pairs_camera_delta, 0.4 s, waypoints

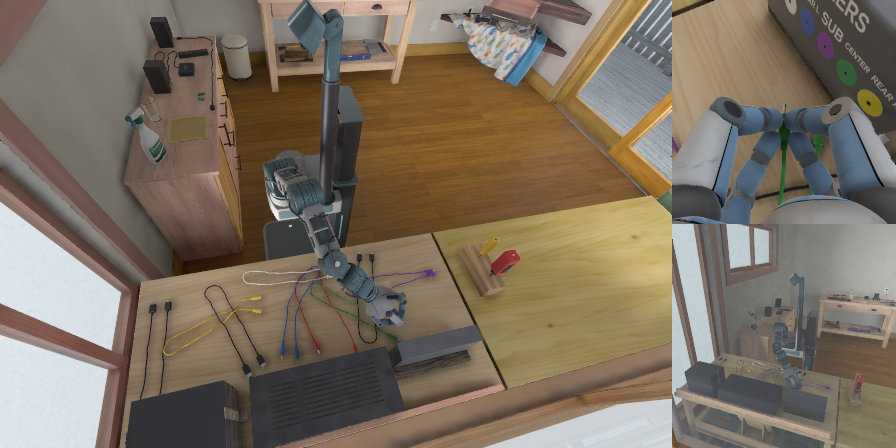R 208 315 1032, 62 60 51, -72 69 6, 15, tips 0 -15 155, 14 0 155, 0 19 157, -18 0 157. Base. Camera 1083, 7 -57 -82

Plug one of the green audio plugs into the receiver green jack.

position x=-69 y=-31 z=-73 rotation rx=-2.2 ry=+13.7 rz=+16.6 grip=-15 thumb thumb_x=+0 thumb_y=+0 thumb_z=+0 index index_x=+0 index_y=+0 index_z=+0 middle middle_x=+0 middle_y=-5 middle_z=-2 ring ring_x=+6 ring_y=+0 ring_z=-2 | base forward=+0 left=+0 turn_left=+0.0
